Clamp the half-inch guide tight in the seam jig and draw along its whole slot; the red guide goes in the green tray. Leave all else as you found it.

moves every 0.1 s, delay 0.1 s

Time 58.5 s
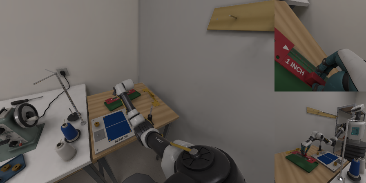C535 R464623414503597525437482576010t515533624i524557625m507558625r490542556l478542551e506610316 E462535

hold
hold
hold
R501505498 B500499500
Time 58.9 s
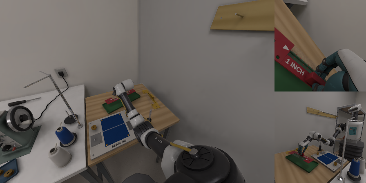C535 R463622413504597526437482576010t515533624i524557625m507558625r490542556l478542551e506610316 E462535

R504516501500501500500
R505524501
R504523499
R500519496501501500500
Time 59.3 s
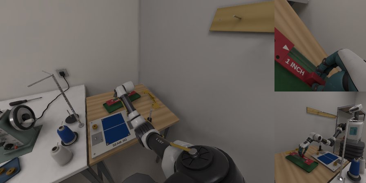C535 R465628415504597525437483576010t515533624i524557625m507558625r490542556l478542551e508612316 E462535

R499517495m499492497r500501500
R499512497
R500508499
hold
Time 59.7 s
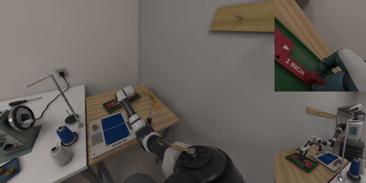C535 R465635414504596526438482576010t515533624i524558625m506558625r490543556l478542551e509615314 E462535

hold
hold
hold
hold
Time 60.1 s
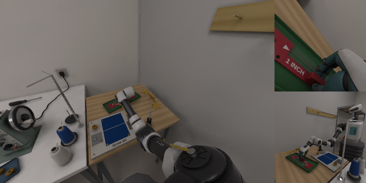C535 R465637414504596526438482576010t515533624i524558625m506558625r490543556l478542551e509615313 E462535

hold
R499498498
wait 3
R499497498t501510497i499495498m500496498
R499496498t501500500i500499500m500499500
R500495499t500498500i500502500m500502500
R500493499t500496500i500504500m500504500
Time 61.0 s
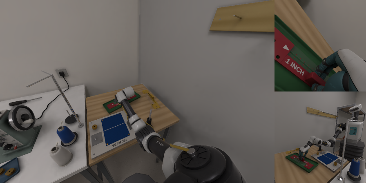C535 R465636414504596526438482576013t516531624i524558626m506559626r490543556l478542551e509615313 E462535

R500486499t500491500i500512500m500512500r500499502l500499501
R500477499t500479500i500524500m500523500r500500504l501497503
R502465505501500500500t500479500i500525500m500524500r500499504l500499504
R505457514502501501500r500498506l500499503
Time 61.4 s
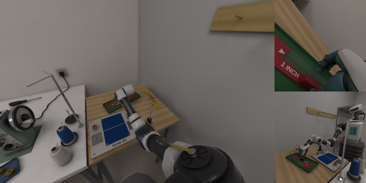C535 R465631414504596526438482576045t516517625i524576626m506576626r490542559l478540553e508614315 E462535

R509453527503502502500t499494500i500506500r500498505l500501504
R511457535504502502500i500501500r500499504l501499504
R513459541505502503500l501499504
R514462542505503503500r500500502
